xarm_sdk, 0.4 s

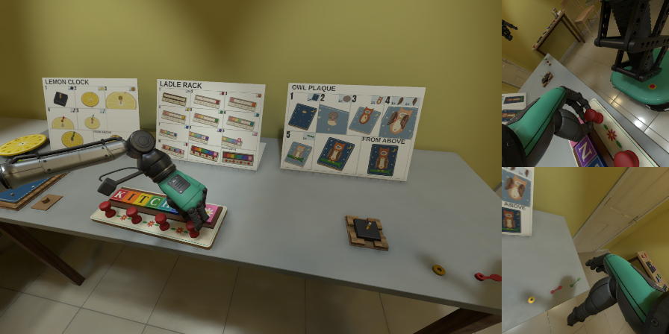R 421 -412 270, -1 0 -100, 69 -72 -1, 96, tips 15 -12 123, 21 106 124, 4 106 125, -13 107 122, -28 104 102. L 430 238 59, 5 0 -100, 30 95 2, 13, tips 15 -34 124, 24 -69 126, 6 -56 123, -10 -43 56, -22 -42 51. Base. Head 11 32. Camera 149 17 494, 75 17 -63, 20 -98 -3
right.set_servo_cartesian([421.1, -411.7, 269.7, -179.6, 0.2, 43.9])
right.set_gripper_position(850)
right.move_thumb(15.0, -12.0, 123.1)
right.move_index(21.1, 105.7, 124.2)
right.move_middle(4.0, 106.3, 125.3)
right.move_ring(-12.5, 106.7, 121.6)
right.move_little(-28.1, 104.4, 102.2)
left.set_servo_cartesian([430.2, 238.4, 58.5, 179.1, 2.6, 162.3])
left.set_gripper_position(117)
left.move_thumb(15.2, -34.4, 123.5)
left.move_index(24.3, -68.8, 125.9)
left.move_middle(5.5, -56.4, 122.6)
left.move_ring(-10.4, -43.1, 55.7)
left.move_little(-22.0, -41.8, 51.0)
base.move(0.0, 0.0, 0.0)
head.move(11.4, 31.6)

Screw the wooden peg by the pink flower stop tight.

right.set_servo_cartesian([421.1, -411.5, 270.0, -179.6, 0.2, 43.9])
right.move_thumb(14.9, -12.0, 123.1)
left.set_servo_cartesian([428.9, 238.7, 56.0, 178.5, 1.7, 150.0])
left.set_gripper_position(123)
left.move_thumb(14.9, -33.7, 122.7)
left.move_index(24.1, -70.7, 125.9)
left.move_middle(5.7, -57.6, 122.8)
left.move_ring(-10.7, -43.5, 55.5)
left.move_little(-21.2, -40.9, 51.8)
base.move(0.0, 0.1, 0.0)
head.move(11.5, 31.5)
